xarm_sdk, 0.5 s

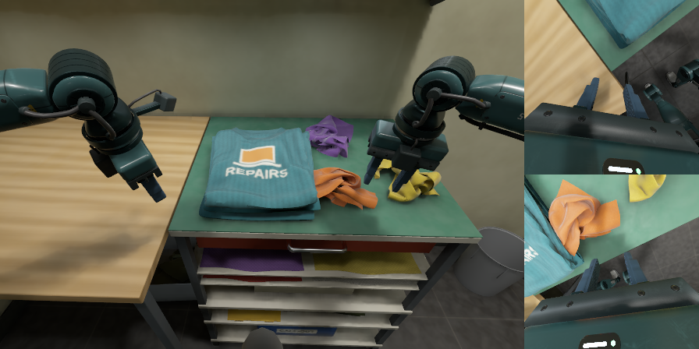R 498 -239 930, 14 5 -99, -31 -95 -10, 44. L 456 198 958, 26 -2 -97, -77 -60 -20, 44. Base. Head 0 40. Camera 114 0 1269, 77 0 -64, 0 -100 0
right.set_servo_cartesian([497.9, -239.4, 930.2, -174.5, -6.8, -18.7])
right.set_gripper_position(343)
left.set_servo_cartesian([456.3, 198.4, 958.0, -168.5, -9.9, -54.2])
left.set_gripper_position(342)
base.move(0.0, 0.0, 0.0)
head.move(0.0, 40.0)

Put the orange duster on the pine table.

right.set_servo_cartesian([537.2, -256.1, 899.4, -176.2, -3.8, 0.0])
right.set_gripper_position(356)
base.move(0.0, -0.1, 0.0)
head.move(0.0, 39.9)
